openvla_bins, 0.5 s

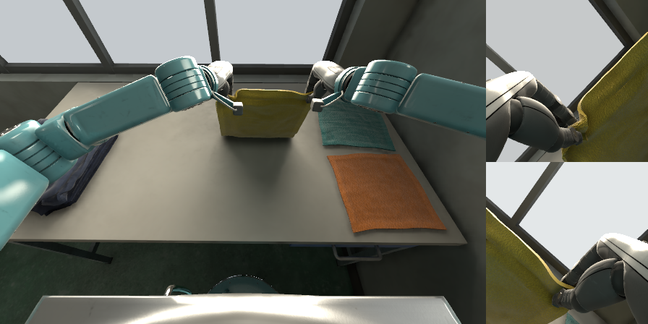R 178 -181 510, -11 20 97, -8 -98 19, 0, tips 13 38 126, 17 51 126, 3 51 126. L -42 -180 509, 9 21 97, -20 96 -19, 2, tips 14 -38 125, 19 -54 126, 4 -54 126. Base. Head 0 55. Camera 1305, 0 -57 -82

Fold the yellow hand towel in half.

129 190 136 107 130 127 0 128 128 128 128 128 128 128 128 128 129 190 136 108 124 131 0 128 128 128 128 128 128 128 128 128 128 128 128 128 128
